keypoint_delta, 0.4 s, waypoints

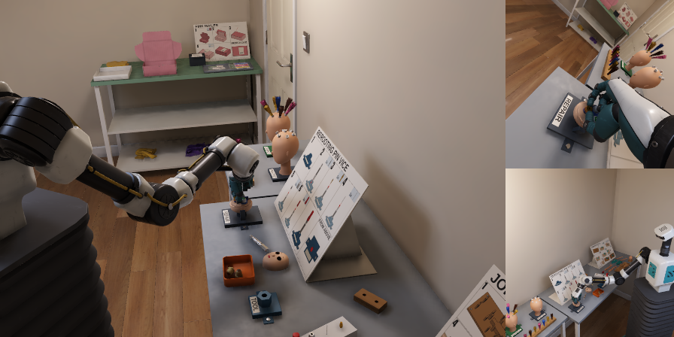R -76 712 1287, 0 100 6, -16 -6 99, 2, tips 16 34 106, 22 58 109, 7 45 69, -10 41 62, -21 40 56. Base. Camera 778, -2 42 91, 100 4 0

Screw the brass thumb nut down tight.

R498501500504501496502500504t504498500i496503500m500500499r500500499l500500500 B500500500
